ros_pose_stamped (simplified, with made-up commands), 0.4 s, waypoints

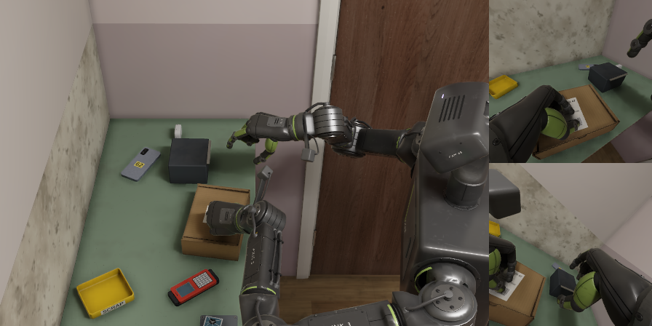R 481 -205 948, 51 -3 -86, 86 -1 51, 39, tips 15 9 124, 15 84 125, 7 43 74, -10 40 66, -22 39 60. L 499 -99 837, 3 -60 -80, -100 -2 -2, 4, tips 16 -33 124, 16 -61 125, 6 -44 74, -10 -40 66, -22 -39 60. Base. Camera 262 917 2001, 14 -71 -69, -98 -19 0
right_pose: {position: {x: 0.4808, y: -0.2052, z: 0.9476}, orientation: {x: 0.688, y: 0.675, z: 0.179, w: 0.196}}
right_gripper: {position: 0.0392}
right_thumb: {thumb_x: 0.0153, thumb_y: 0.0092, thumb_z: 0.1242}
right_index: {index_x: 0.0155, index_y: 0.0837, index_z: 0.1254}
right_middle: {middle_x: 0.0065, middle_y: 0.0431, middle_z: 0.0739}
right_ring: {ring_x: -0.0097, ring_y: 0.0399, ring_z: 0.0664}
right_little: {little_x: -0.0217, little_y: 0.0388, little_z: 0.0600}
left_pose: {position: {x: 0.4994, y: -0.0991, z: 0.8374}, orientation: {x: 0.675, y: -0.667, z: 0.232, w: 0.212}}
left_gripper: {position: 0.0043}
left_thumb: {thumb_x: 0.0162, thumb_y: -0.0331, thumb_z: 0.1242}
left_index: {index_x: 0.0159, index_y: -0.0612, index_z: 0.1251}
left_middle: {middle_x: 0.0062, middle_y: -0.0436, middle_z: 0.0741}
left_ring: {ring_x: -0.0100, ring_y: -0.0400, ring_z: 0.0660}
left_little: {little_x: -0.0217, little_y: -0.0392, little_z: 0.0598}
base: {forward: 0.0000, left: 0.0000, turn_left: 0.000}

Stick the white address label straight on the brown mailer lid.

right_pose: {position: {x: 0.4816, y: -0.2058, z: 0.9472}, orientation: {x: 0.689, y: 0.675, z: 0.179, w: 0.195}}
right_gripper: {position: 0.0389}
right_thumb: {thumb_x: 0.0154, thumb_y: 0.0093, thumb_z: 0.1242}
right_index: {index_x: 0.0155, index_y: 0.0839, index_z: 0.1254}
right_middle: {middle_x: 0.0065, middle_y: 0.0432, middle_z: 0.0734}
right_ring: {ring_x: -0.0098, ring_y: 0.0399, ring_z: 0.0663}
right_little: {little_x: -0.0215, little_y: 0.0387, little_z: 0.0600}
left_pose: {position: {x: 0.5001, y: -0.0869, z: 0.8721}, orientation: {x: 0.678, y: -0.666, z: 0.227, w: 0.211}}
left_gripper: {position: 0.0443}
left_thumb: {thumb_x: 0.0141, thumb_y: -0.0060, thumb_z: 0.1239}
left_index: {index_x: 0.0149, index_y: -0.0857, index_z: 0.1251}
left_middle: {middle_x: 0.0063, middle_y: -0.0441, middle_z: 0.0736}
left_ring: {ring_x: -0.0097, ring_y: -0.0403, ring_z: 0.0654}
left_little: {little_x: -0.0215, little_y: -0.0392, little_z: 0.0598}
base: {forward: 0.0001, left: 0.0000, turn_left: 0.000}
